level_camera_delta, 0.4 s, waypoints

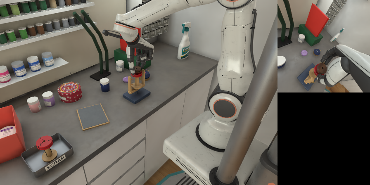R -9 504 936, 0 100 -1, 46 1 89, 54, tips 21 29 176, 34 104 178, 9 104 178, -14 58 93, -31 56 83. Base. Camera 687, 0 58 82, 100 0 0

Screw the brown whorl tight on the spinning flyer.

R501500499501424501501t500500500m500500500r500499501l501499501 B500500500
